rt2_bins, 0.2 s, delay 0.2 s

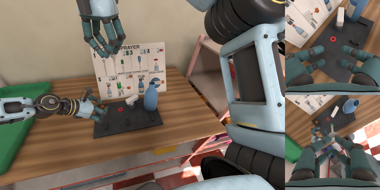R 454 -74 369, 0 1 -100, -69 -72 -1, 8, tips 19 -10 131, 19 14 132, -19 6 130, -19 -6 130. L 495 -6 89, 23 -69 -69, -95 -32 0, 35, tips 19 25 110, 19 -25 110, -19 -25 110, -19 25 109. Head -25 45. Camera 128 -33 504, 64 -30 -71, -42 -91 0

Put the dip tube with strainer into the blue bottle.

0 130 93 128 128 128 103 255 128 128 128 128 128 128 128 128 128 128 128 128 130 114 121 170 143 144 175 128 128 128 128 128 128 128 128 128 128 128 128 128 128
